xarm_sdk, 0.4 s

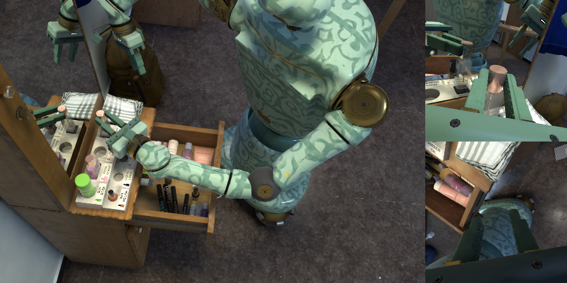R 408 -346 256, 1 41 -91, -7 -91 -41, 36. L 598 -241 266, 17 -99 0, -99 -17 0, 22. Base. Camera 801 358 1133, -39 -35 -85, -75 65 8
right.set_servo_cartesian([408.1, -346.0, 256.4, -155.9, 1.3, -3.9])
right.set_gripper_position(280)
left.set_servo_cartesian([598.1, -241.4, 266.4, -15.7, -89.8, 115.4])
left.set_gripper_position(167)
base.move(0.0, 0.0, 0.0)

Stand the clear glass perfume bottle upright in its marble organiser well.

right.set_servo_cartesian([408.1, -346.0, 256.3, -155.9, 1.3, -3.9])
left.set_servo_cartesian([601.0, -242.5, 261.8, -2.9, -89.4, 102.7])
left.set_gripper_position(106)
base.move(0.0, 0.1, 0.0)
